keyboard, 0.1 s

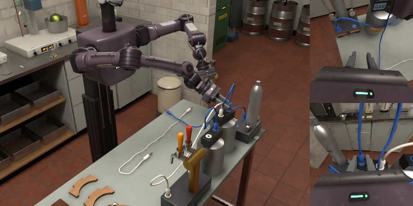R 333 807 1277, 79 43 -44, -49 0 -87, 26. L 278 841 1480, 25 86 -44, -87 0 -49, 32. Base. Camera 1041, -1 52 85, 100 2 0

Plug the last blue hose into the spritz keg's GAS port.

R> d1 r1
